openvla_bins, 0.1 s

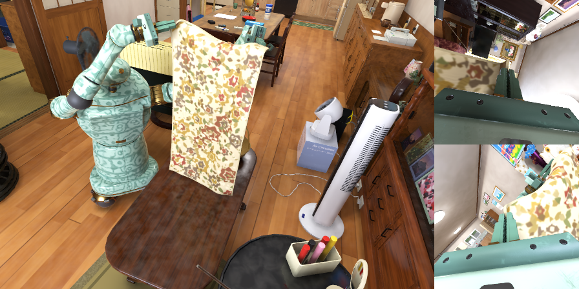R -178 -474 1030, 92 -32 20, 35 92 -14, 3. L 170 -376 989, 12 53 -84, 21 -84 -50, 4. Camera 1598, 9 -78 -62

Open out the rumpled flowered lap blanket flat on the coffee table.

128 128 128 128 128 128 0 128 128 128 128 128 128 0
